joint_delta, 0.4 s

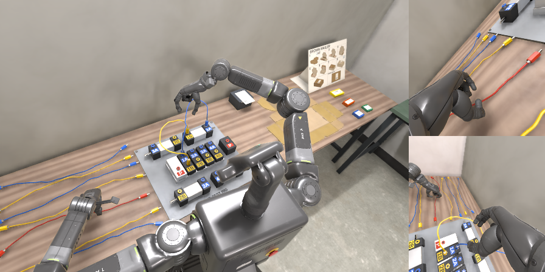R joints 116 25 -94 76 126 -63 2, 509 8 1151, -25 19 -95, 60 80 0, 45, tips 15 17 124, 23 77 125, 7 77 125, -10 40 66, -22 39 60. L joints 88 99 -106 119 67 -39 24, 360 437 852, -5 0 -100, -99 11 5, 12, tips 17 -28 107, 17 -67 108, 6 -44 74, -10 -40 66, -21 -39 60. Torso joints 276. Base. Camera -171 291 1863, 56 -32 -76, -39 -92 10

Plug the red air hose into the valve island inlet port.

R500500500500500500500501t500500500i500500500m500500500r500500499l501501500 L461469460467444572538499t500500500i500503499m500500501r500500500l500499499 B500500500
